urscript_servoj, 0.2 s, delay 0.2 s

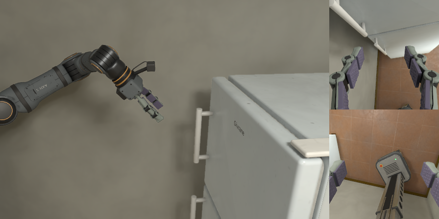R joints 28 113 122 119 -86 -119, 392 -340 1433, 28 7 -96, -48 -85 -20, 106. L joints 18 112 99 72 -93 -124, 429 620 1489, 22 64 -74, 84 -51 -19, 63. Torso joints 930. Camera 1184 131 1850, -77 52 -37, 56 83 2
servoj([0.4834, 1.9677, 2.1306, 2.0696, -1.4994, -2.0852]) # right
rq_move(0) # right
servoj([0.3097, 1.9518, 1.7282, 1.2626, -1.6274, -2.1617]) # left
rq_move(104) # left
set_torso([0.930])

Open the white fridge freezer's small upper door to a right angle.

servoj([0.4818, 1.9732, 2.1290, 2.0734, -1.4971, -2.0880]) # right
servoj([-0.0091, 1.9200, 1.4886, 1.1218, -1.5650, -1.7113]) # left
rq_move(135) # left
